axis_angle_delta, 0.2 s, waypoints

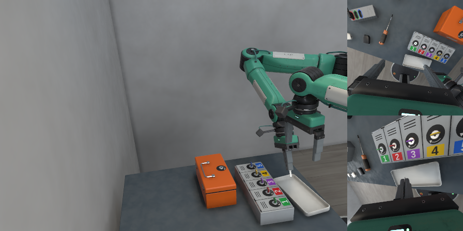R 502 -35 126, 9 41 -91, -18 -89 -42, 1. L 579 109 305, 0 0 -100, 0 -100 0, 110. Camera 1120 729 763, -22 -90 -38, -95 29 -11

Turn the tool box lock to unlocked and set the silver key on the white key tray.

right position: -2.7 1.5 -3.5; rotation: 0.99 -0.16 0.00 8.2; gripper: 0.0
left position: 0.0 0.0 0.0; rotation: 0.28 -0.96 0.01 0.1
